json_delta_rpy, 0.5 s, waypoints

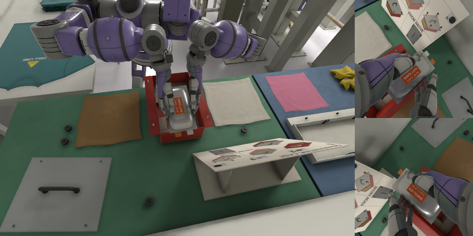R 417 234 242, -2 76 -65, 43 -58 -70, 30, tips 68 88 86, 32 129 110, 6 138 116, -21 129 111. L 422 214 248, 37 -71 -59, -10 -67 74, 30, tips 69 -88 87, 32 -130 110, 6 -137 117, -21 -128 112. Base. Camera 809 235 731, -54 -2 -84, -8 100 2

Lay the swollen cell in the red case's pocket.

{"right": {"position": {"x": -2.9, "y": 5.0, "z": 1.6}, "rotation": {"roll": 1.2, "pitch": 0.2, "yaw": 0.7}, "grip": 0.16, "thumb": {"thumb_x": 0.2, "thumb_y": -0.2, "thumb_z": 0.1}, "index": {"index_x": 0.0, "index_y": -4.5, "index_z": 2.3}, "middle": {"middle_x": 1.7, "middle_y": -9.2, "middle_z": 6.5}, "ring": {"ring_x": 0.1, "ring_y": -2.1, "ring_z": 2.0}}, "left": {"position": {"x": 0.2, "y": -5.7, "z": 1.2}, "rotation": {"roll": -1.2, "pitch": -0.4, "yaw": -0.7}, "grip": 0.16, "thumb": {"thumb_x": 0.1, "thumb_y": -0.1, "thumb_z": 0.3}, "index": {"index_x": -1.6, "index_y": 9.4, "index_z": 5.8}, "middle": {"middle_x": -0.1, "middle_y": 7.5, "middle_z": 4.5}, "ring": {"ring_x": 0.0, "ring_y": 0.8, "ring_z": 1.1}}, "base": {"forward": -12.7, "left": -2.3, "turn_left": 0.0}}
